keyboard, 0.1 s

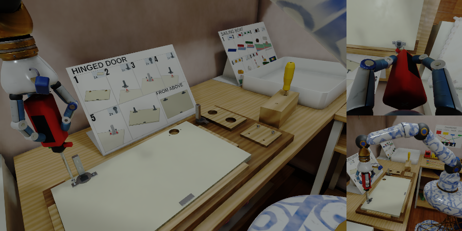R -276 208 369, -2 100 1, -97 -1 -25, 41, tips 0 -26 145, 22 15 146, -28 17 146. Base. Camera 416, -4 48 88, 100 9 0

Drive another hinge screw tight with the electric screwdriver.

> f1 x15
